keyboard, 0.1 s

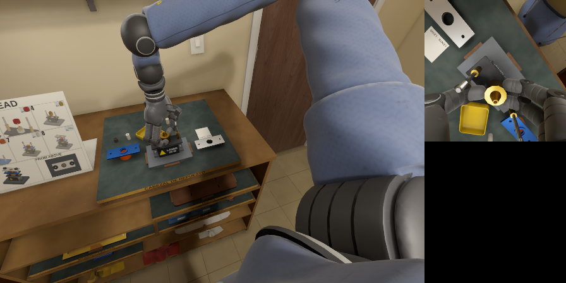R -176 484 507, 0 100 0, -40 0 -92, 25, tips 0 -26 159, 15 21 160, -15 22 160. Base. Camera 588, 0 70 71, 100 0 0

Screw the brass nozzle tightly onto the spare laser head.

> q1 z4 thumb 0 -1 0 index 0 1 0 middle 0 2 0
